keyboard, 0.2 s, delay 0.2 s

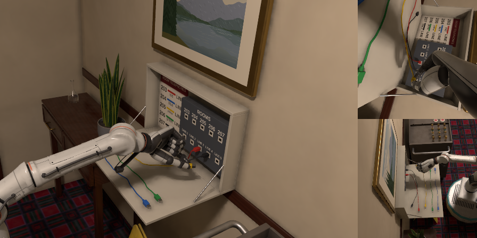R 76 707 1080, 85 52 -3, 4 1 100, 0, tips 22 51 176, 23 80 177, 9 64 89, -14 60 80, -31 59 72. Base. Camera 821, 3 44 90, 100 -7 0

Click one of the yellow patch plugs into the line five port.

> d9 r2 w1 q8
